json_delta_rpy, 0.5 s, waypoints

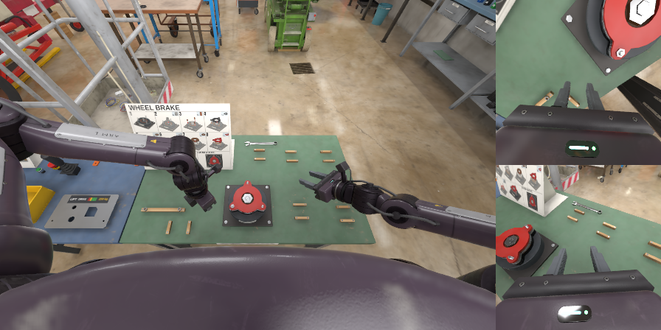R 433 -227 137, 64 50 -59, 61 -79 0, 46. L 346 154 99, 0 0 -100, -73 -69 0, 31. Base. Head 0 57. Camera 125 -1 709, 54 0 -84, 0 -100 0

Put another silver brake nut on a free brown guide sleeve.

{"right": {"position": {"x": -0.1, "y": 0.2, "z": 0.2}}, "left": {"position": {"x": 1.9, "y": 52.7, "z": -8.2}, "rotation": {"roll": 0.4, "pitch": -0.1, "yaw": 58.0}}, "base": {"forward": -0.2, "left": 0.1, "turn_left": 0.0}}
